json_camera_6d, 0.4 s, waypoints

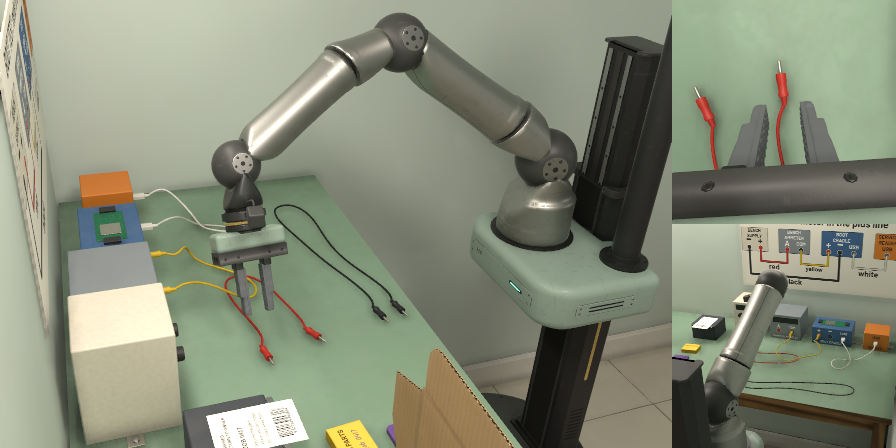R -124 128 1150, 14 99 8, -91 16 -39, 26. Base. Camera 743, 4 -88 -48
{"arm": {"position": [-0.124, 0.128, 1.150], "rotation": [0.399, 0.016, -0.917, -0.906, 0.160, -0.392], "gripper": 0.026}, "base": [0.000, 0.000, 0.000]}

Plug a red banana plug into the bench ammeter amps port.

{"arm": {"position": [-0.116, 0.143, 1.144], "rotation": [0.442, 0.009, -0.897, -0.883, 0.183, -0.433], "gripper": 0.026}, "base": [0.000, 0.000, 0.000]}
